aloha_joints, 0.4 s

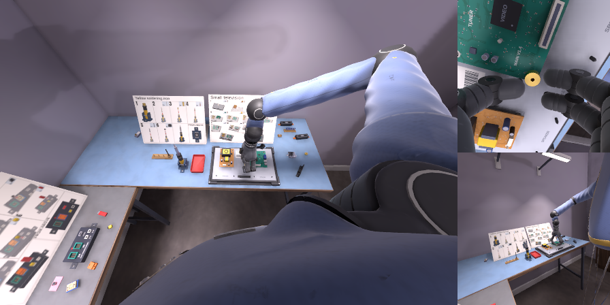R joints 87 58 -115 128 -65 -15 -15, 505 -288 827, -4 9 -100, -99 15 5, 19, tips 0 -22 159, 15 20 160, -15 20 160. Torso joints 772. Base. Head -22 54. Camera 123 -35 1577, 54 -22 -81, -37 -93 0
[1.515, 1.011, -2.013, 2.240, -1.129, -0.258, -0.267, 0.13, 0.000, -0.022, 0.159, 0.015, 0.020, 0.160, -0.015, 0.020, 0.160, 0.772, 0.000, 0.000, 0.000, -0.384, 0.944]

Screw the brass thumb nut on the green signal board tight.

[1.544, 0.983, -2.051, 2.224, -1.133, -0.214, -0.724, 0.13, 0.000, -0.021, 0.159, 0.015, 0.020, 0.160, -0.015, 0.021, 0.160, 0.769, 0.000, 0.000, 0.000, -0.384, 0.944]
